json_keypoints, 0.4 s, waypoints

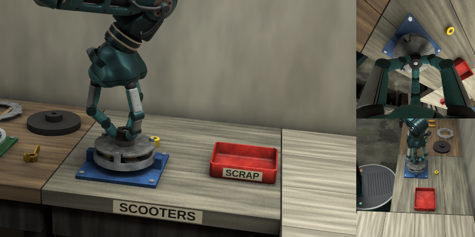R 346 -406 78, 1 -12 -99, 0 -99 12, 24, tips 0 -20 151, 18 10 152, -17 10 151. Base. Camera -639 -407 489, 93 -9 -37, -8 -100 5
{"arm": {"points": [344.7, -391.4, 197.0, 345.9, -384.7, 75.3, 346.0, -427.9, 80.7], "thumb": [0.0, -20.3, 151.4], "index": [17.6, 10.1, 151.7], "middle": [-17.0, 9.8, 151.4]}, "base": [0.0, 0.0, 0.000]}

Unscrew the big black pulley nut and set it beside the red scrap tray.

{"arm": {"points": [334.0, -397.3, 197.8, 335.1, -398.0, 77.0, 358.4, -414.5, 80.7], "thumb": [0.0, -7.6, 145.4], "index": [-0.3, -0.8, 141.7], "middle": [-0.2, -0.1, 142.3]}, "base": [-0.1, 0.0, 0.000]}
